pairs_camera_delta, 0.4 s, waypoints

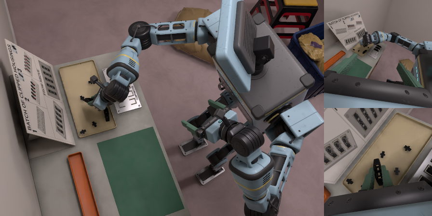R -302 -31 1585, -61 17 77, 35 -81 46, 20. L 120 17 1194, -61 -37 70, 75 -56 35, 110. Base. Camera 1515, 13 -43 -89

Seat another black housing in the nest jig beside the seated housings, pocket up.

R: position x=+78 y=-32 z=+30 rotation rx=+3.5 ry=-10.4 rz=-21.5 grip=-8 | L: position x=+0 y=+0 z=+0 | base forward=+0 left=+0 turn_left=+0.0
